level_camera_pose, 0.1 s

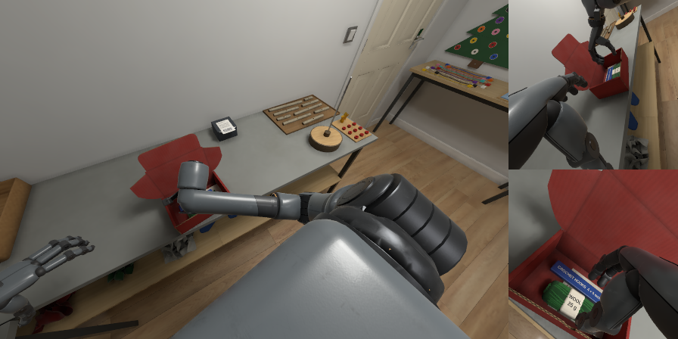R -221 567 319, 8 99 -10, -60 13 79, 54, tips 17 11 123, 27 82 125, 6 82 124, -16 82 121. L -468 495 47, 9 98 18, -42 20 -88, 96, tips 17 37 107, 32 -130 106, 6 -131 107, -20 -130 104. Base. Head -37 52. Camera 1469, 0 78 62, 100 0 0
R445642330508599490440513579054t500500500i500500500m500500500r500500500 L383624262509598518458520412096t500500500i500500500m500500500r500500500 B500500500 E500500

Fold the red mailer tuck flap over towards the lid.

R445642329508599490440513579054m500501500 Lt500501500 B504500497
